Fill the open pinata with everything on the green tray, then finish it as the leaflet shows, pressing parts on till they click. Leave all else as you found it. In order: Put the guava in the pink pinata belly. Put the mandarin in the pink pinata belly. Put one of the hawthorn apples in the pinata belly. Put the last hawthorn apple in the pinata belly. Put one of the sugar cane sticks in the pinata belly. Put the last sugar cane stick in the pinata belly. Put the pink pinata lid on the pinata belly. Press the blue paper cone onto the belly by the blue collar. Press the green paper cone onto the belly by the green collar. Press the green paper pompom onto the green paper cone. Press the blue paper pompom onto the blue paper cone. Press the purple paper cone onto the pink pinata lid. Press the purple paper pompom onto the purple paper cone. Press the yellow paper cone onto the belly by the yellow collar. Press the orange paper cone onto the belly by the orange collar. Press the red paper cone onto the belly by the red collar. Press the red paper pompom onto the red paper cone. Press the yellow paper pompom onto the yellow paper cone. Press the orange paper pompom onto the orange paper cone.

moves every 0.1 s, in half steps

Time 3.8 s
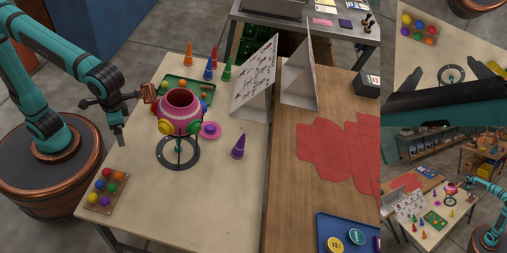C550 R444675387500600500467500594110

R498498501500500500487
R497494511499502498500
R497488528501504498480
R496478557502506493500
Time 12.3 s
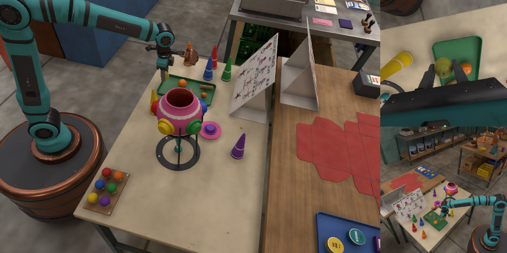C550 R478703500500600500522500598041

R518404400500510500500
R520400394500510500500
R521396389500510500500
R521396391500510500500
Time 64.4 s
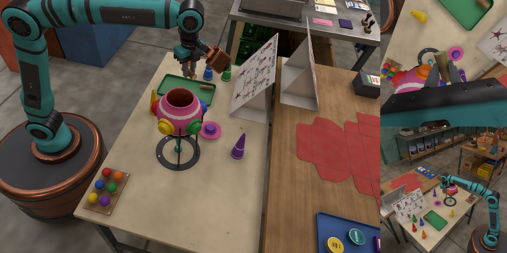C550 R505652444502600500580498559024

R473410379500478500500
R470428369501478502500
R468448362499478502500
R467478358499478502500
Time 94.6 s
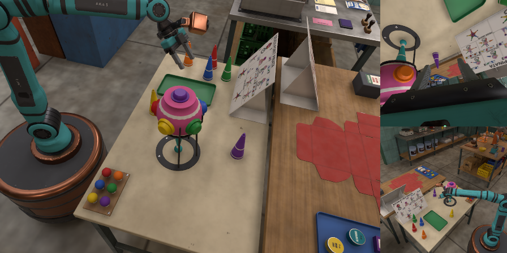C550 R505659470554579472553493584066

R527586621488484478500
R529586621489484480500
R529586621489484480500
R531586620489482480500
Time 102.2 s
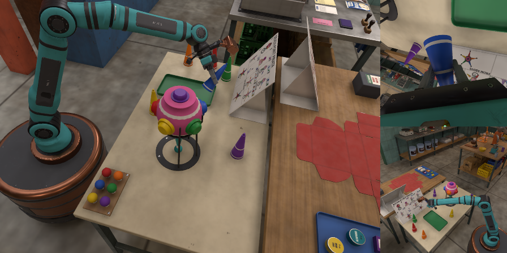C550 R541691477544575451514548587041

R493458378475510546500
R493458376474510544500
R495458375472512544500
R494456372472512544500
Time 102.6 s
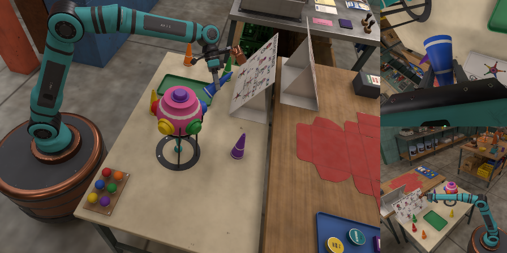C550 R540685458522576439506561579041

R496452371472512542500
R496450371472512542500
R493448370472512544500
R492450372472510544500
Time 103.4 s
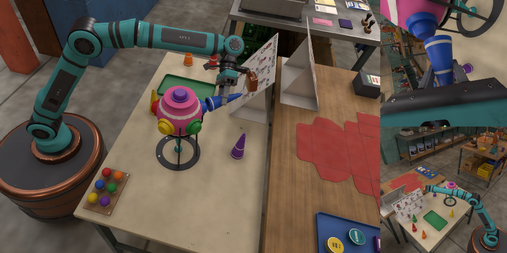C550 R538672421484560422481576562041

R493480456
hold
R496492493
hold
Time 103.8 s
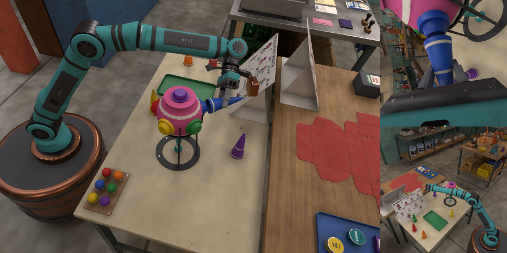C550 R538670417480557420477576560041

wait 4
R497496503
hold
hold
R490496503
R484496500
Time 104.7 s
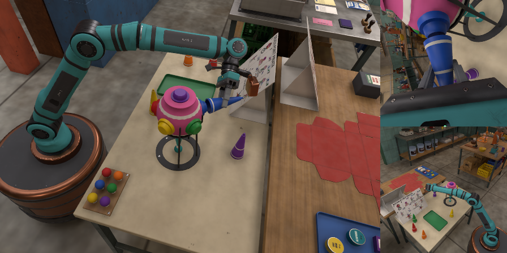C550 R537670417480557420477577560041

R477496498
R474494496
R476496494
R478496493
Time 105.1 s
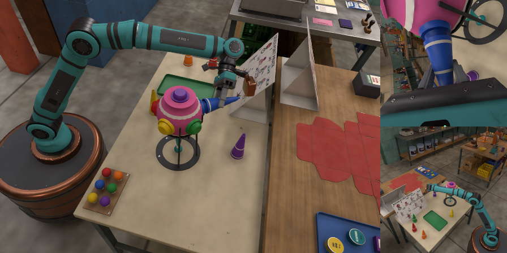C550 R534670417480557420477577560041

R478498493
R476496494
R476496494
R478496493
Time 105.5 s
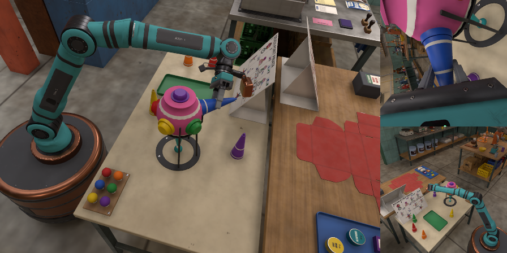C550 R531670415481557420477577560041

R483496498
R484496500
hold
hold
R492496502
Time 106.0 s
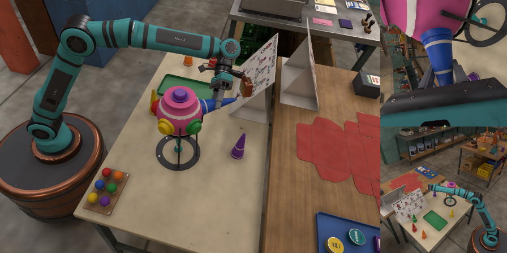C550 R531670415481557420477577560041

R497496505
R500496506500500500500
hold
hold
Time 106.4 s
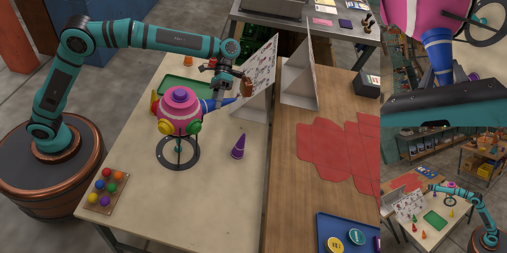C550 R531670415481557420477577560041

hold
R495496503
R492496502500500500515
hold
hold
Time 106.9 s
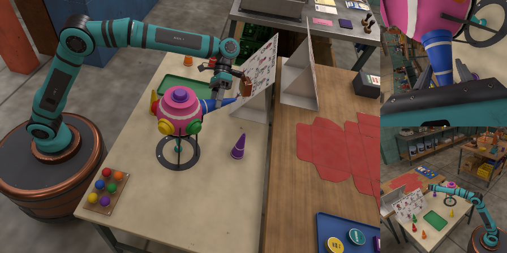C550 R531670415481557420477577560056

R496498501
R499496502
R503486518
R511474536
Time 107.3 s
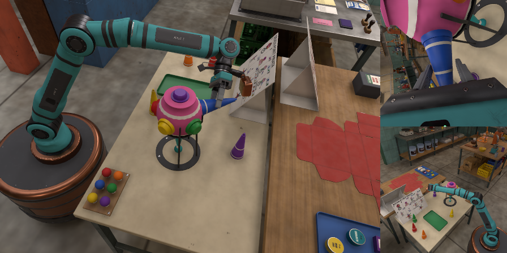C550 R531669416481557420477577560056

R517456564500500500505
R521442588502498499500
R517436613512490499500
R513436631520480499503
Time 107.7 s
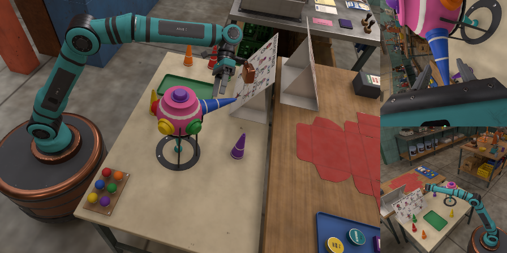C550 R534662430483559421476575562065

R507440639530472496500
R504442644534466495503
R503446646538464496500
R504446650540464496500
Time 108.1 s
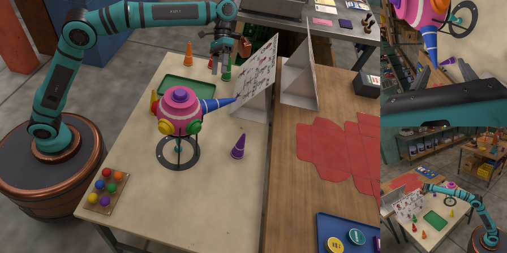C550 R535653451497572431465564569067

R504444652540464496500
R502444652540464496500
R501446648538464496500
R501450638536466497500
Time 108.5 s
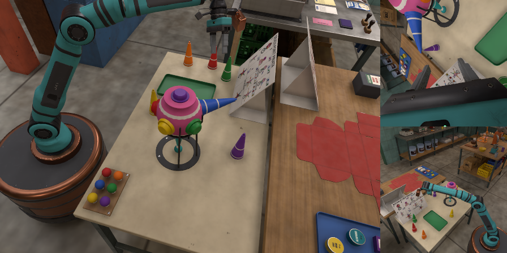C550 R536645474510585448453550573067

R498460614530472496500
R498468587524478496500
R498480554
hold
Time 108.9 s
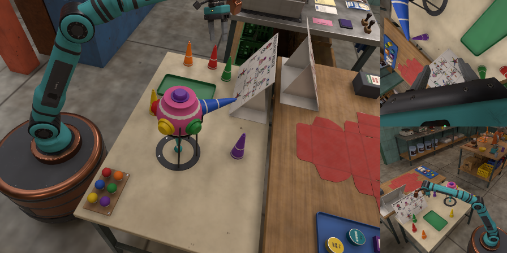C550 R536640488517590460445542572067

hold
hold
hold
R498498501
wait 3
R498498499
hold
hold
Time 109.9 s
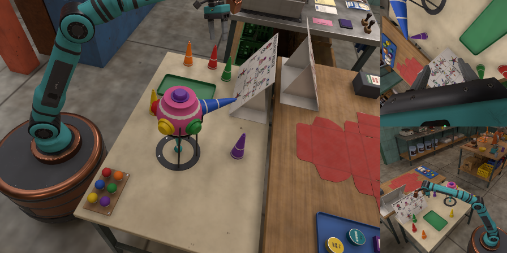C550 R536640488517590461445542572067

B499498500
B498492500
B496482500
R499498496 B494472500
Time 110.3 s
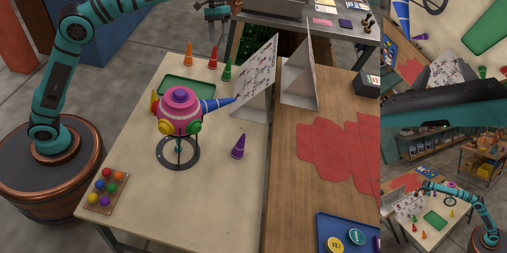C550 R537640484517590460445542572067

B491463500
B489455500
B487447500
B485441500
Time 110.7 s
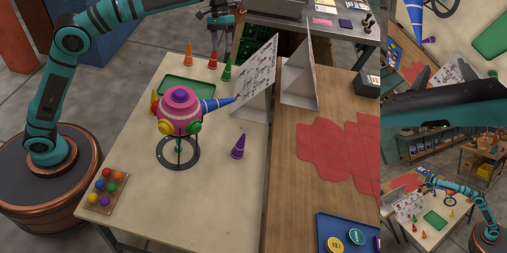C550 R539640464517590461445542572067

B484436500
B484432500
B483430500
B483429500
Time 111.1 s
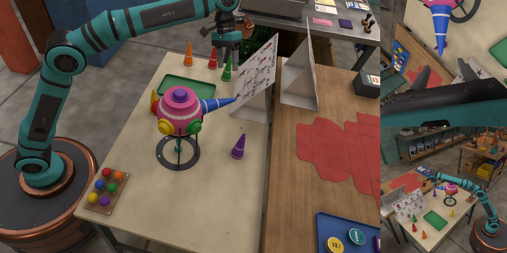C550 R541641436517590461445542572067

B483429500
B483430500
B483433500
B485438499
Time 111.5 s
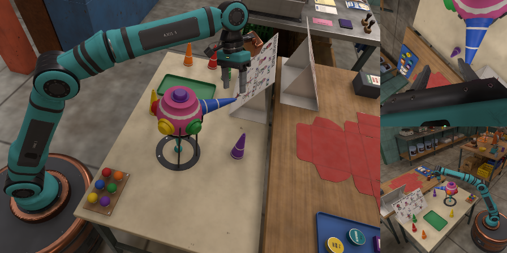C550 R544640407517590461445542572067

B487444499
B488451500
B489458500
R497496503500500500500 B492467500
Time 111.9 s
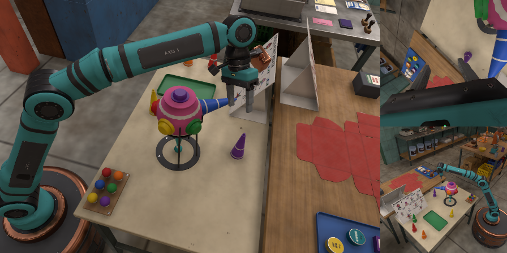C550 R546640387517590461445542572067

B494476500
B497486500
hold
hold
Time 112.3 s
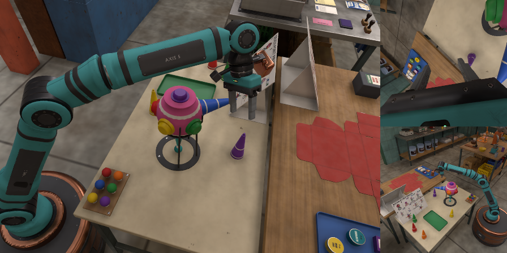C550 R547641382517591461445541573067

hold
hold
R501502518504498499500
R506510540508494498500
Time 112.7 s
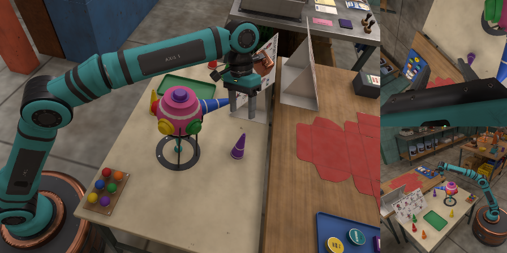C550 R547641383517591462445541573067

R513520575514490496500
R518528601519486493500
R520534627525484492500
R520538640527484491500
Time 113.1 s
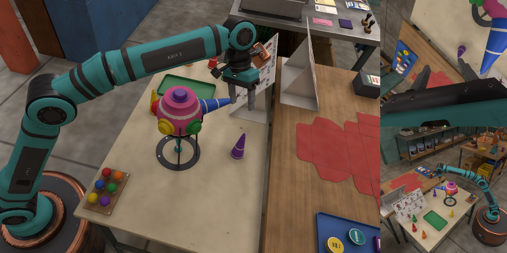C550 R550645398522593472441536572067

R518542650529482491500
R519546652531482492500
R515548653531482492500
R514552651531482492500
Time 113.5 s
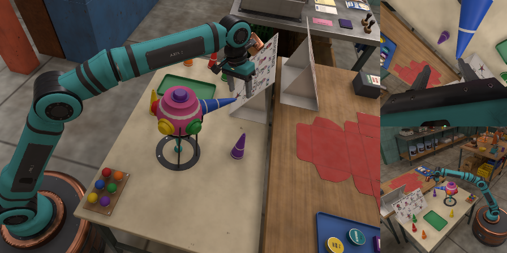C550 R553653421528595489435527571067

R512556652530482490500
R512558650530482490500
R509560648530482490500
R507560647531484492500
